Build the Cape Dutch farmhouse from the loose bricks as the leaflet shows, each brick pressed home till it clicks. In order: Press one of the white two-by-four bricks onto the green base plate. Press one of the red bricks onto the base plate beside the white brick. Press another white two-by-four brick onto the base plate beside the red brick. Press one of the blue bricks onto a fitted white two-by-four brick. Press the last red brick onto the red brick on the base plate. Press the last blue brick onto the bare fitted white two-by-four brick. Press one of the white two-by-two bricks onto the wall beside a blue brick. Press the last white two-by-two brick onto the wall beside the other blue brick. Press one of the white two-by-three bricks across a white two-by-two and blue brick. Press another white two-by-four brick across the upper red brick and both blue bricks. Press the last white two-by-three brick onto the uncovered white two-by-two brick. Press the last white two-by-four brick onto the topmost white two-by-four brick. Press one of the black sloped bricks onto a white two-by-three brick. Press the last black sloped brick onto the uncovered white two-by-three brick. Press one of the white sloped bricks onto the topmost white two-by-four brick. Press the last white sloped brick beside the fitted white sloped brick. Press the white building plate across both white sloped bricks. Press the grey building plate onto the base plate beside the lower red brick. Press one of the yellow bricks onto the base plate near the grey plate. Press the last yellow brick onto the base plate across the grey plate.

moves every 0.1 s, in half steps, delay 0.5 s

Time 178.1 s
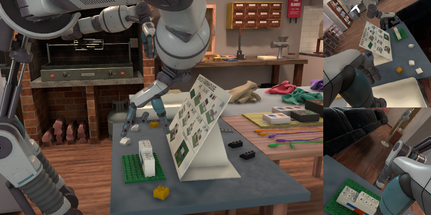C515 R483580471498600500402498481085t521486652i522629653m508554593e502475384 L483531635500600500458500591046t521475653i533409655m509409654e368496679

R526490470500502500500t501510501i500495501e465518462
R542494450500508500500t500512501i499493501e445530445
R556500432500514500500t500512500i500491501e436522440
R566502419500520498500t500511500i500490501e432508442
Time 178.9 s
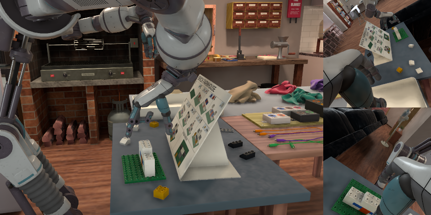C515 R488579466498600501401498484073t522496653i522624654m508554593e496477378 L483531635500600500458500591046t521475653i533409655m509409654e368496679

R583510425498526498500t502509485i501490488
R591514438498526498500i501495491
R597520453498526498500t501502495i502496492
R605522473500528498500t498501498i501497494e544494529
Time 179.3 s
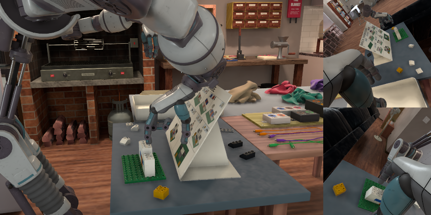C515 R502579449498600501400498500053t522509653i521611654m508554593e482479366 L483531635500600500458500591046t521475653i533409655m509409654e368496679

R607526486500528498500t500500499
R610528496498526496500
R607530503498526496500
R604530513498526498500
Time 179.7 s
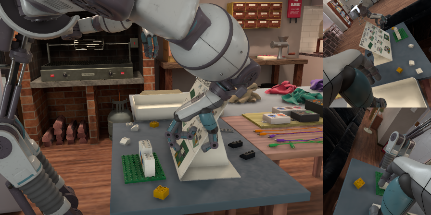C515 R519581433498600501402498519034t524521638i523597644m508554593e477480363 L483531635500600500458500591046t521475653i533409655m509409654e368496679

R600532528500528498500e569510566
R589530553500528498500e565510568
R572526578499526496500e556512563
R545520599498526496500
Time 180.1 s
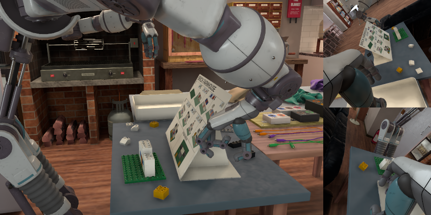C515 R538585429498600502407498536032t523522636i524594638m508554593e488479371 L483531635500600500458500591046t521475653i533409655m509409654e368496679

R526514610500528498500e527520537
R515510615500528498500e520522530
R510514614502526498500e522518531
R511514616502526498500e525512537
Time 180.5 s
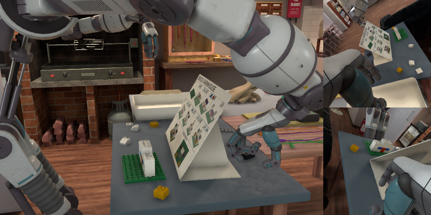C515 R562592434499600501417498556032t524522636i524594638m508554593e502481384 L484531635500600500458500591046t521475653i533409655m509409654e368496679

R512514613502526498500e525508539
R511514605502518498500e528510545
R505524590502508500500e528516549
R504526566
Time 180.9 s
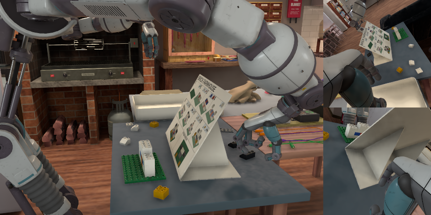C515 R570595455499600499430500571032t524522636i524594638m508554593e510485394 L483531635500600500458500591046t521475653i533409655m509409654e368496679

R501528538
R498522514
hold
R500500502
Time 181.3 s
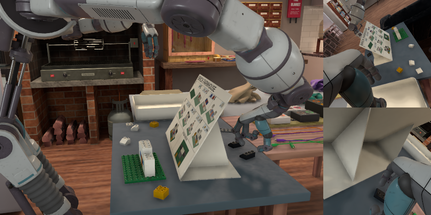C515 R573599477500600499442501582032t524522636i524594638m508554593e515487403 L483531635500600500458500591046t521475653i533409655m509409654e368496679

hold
hold
R500500500
hold
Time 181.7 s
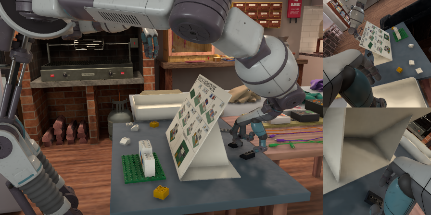C515 R573604486500600500443500582032t524522636i524594638m508554593e519491409 L484531635500600500458500591046t521475653i533409655m509409654e368496679

hold
R502520502500502500500t501504497i501497497
R502538504t500507497i501493497
R502542504t500510498i501490498
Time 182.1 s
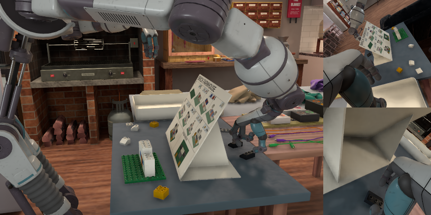C515 R573604486500600500443500582032t524522636i524594638m508554593e519491409 L483531635500600500458500591046t521475653i533409655m509409654e368496679

R502526502500502500500t500509499i501490499
R500512502t500507500i501490500
Ri501495500
R500498500t500505500i500498500
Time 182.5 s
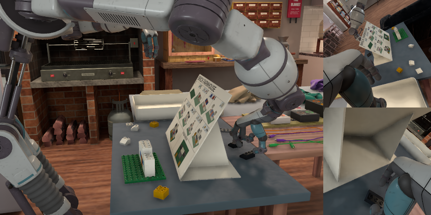C515 R573606486500600500444500583029t524524635i524593637m508554593e519492410 L483531635500600500458500591046t521475653i533409655m509409654e368496679

Rt501499499i501496498m500500499
Rt501504496i502490495m500499496
Rt501508495i502486493
Rm500500496
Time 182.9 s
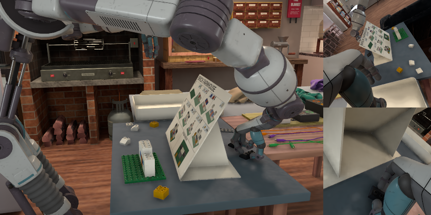C515 R574611487500600500444500583015t524533633i526582635m508554593e519496412 L484531635500600500458500591046t521475653i533409655m509409654e368496679

Rt500512496i502485494m501500496
R500496500m501500496
R499480496i503484493m500500496e499482494
R498462488500498500500m500500496e496472484
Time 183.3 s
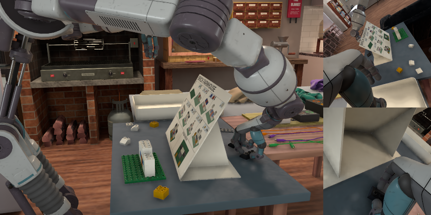C515 R574611487500600500444500583013t525533633i526580635m508554590e519496412 L483531635500600500458500591046t521475653i533409655m509409654e368496679

R495450462500492500500e488468467
R487454431500484500500m500500496e480474454
R486462405500478500500e473478449
R486470393500474502500e474484453
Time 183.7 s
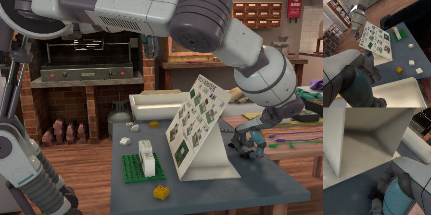C515 R574611487500600500444500583012t525534633i526580636m509554586e519495412 L483531635500600500458500591046t521475653i533409655m509409654e368496679

R484480387498472502500m500502498e474488457
R484486387498470502500e475488461
R482480389500470502500
R472482391498470502500
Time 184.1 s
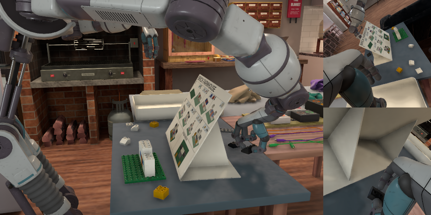C515 R572602479500600500440500580012t525534633i526580636m509554582e517490405 L483531635500600500458500591046t521475653i533409655m509409654e368496679

R453480397498472500500
R436476411498472500500e448478438
R417476430498472502500e444478437
R403474450498470502500e438482437
